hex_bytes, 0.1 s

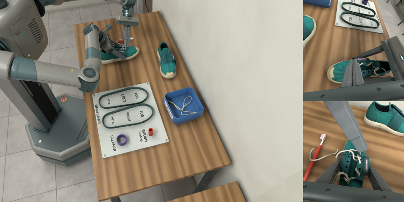R -184 1078 1107, 55 81 20, 35 -1 -94, 79. L -147 1015 1112, -7 77 -63, -88 -34 -32, 1. Base. Camera 1114, 1 83 56, 100 -1 0

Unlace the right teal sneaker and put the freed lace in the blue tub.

80080080080080080073480B7F57F8800800800FFE800800800
